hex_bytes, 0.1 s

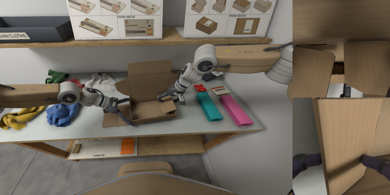R 122 455 360, -26 96 14, -96 -24 -14, 53, tips 0 -33 131, 0 37 131. L -81 479 314, 76 64 10, -13 -1 99, 126, tips 0 80 142, 0 -85 140. Base. Head -3 49. Camera 1307, 0 75 66, 100 0 0

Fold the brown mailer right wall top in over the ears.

800800800800800800B1E80080080080080080080180F804800800800000800800800800800800800800800800800
